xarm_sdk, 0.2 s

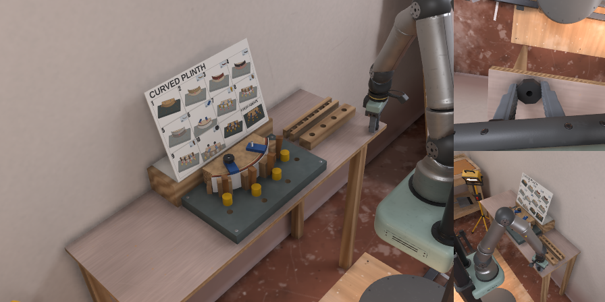R 367 -184 868, 0 0 -100, -25 97 0, 32. Base. Camera -337 1166 1958, 58 -52 -63, -71 -70 -7
arm.set_servo_cartesian([367.0, -183.5, 868.3, 179.7, 0.0, -165.8])
arm.set_gripper_position(250)
base.move(0.0, 0.0, 0.0)

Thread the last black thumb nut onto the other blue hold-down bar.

arm.set_servo_cartesian([370.5, -175.0, 890.3, 179.7, 0.0, -161.8])
arm.set_gripper_position(0)
base.move(0.0, 0.2, 0.0)
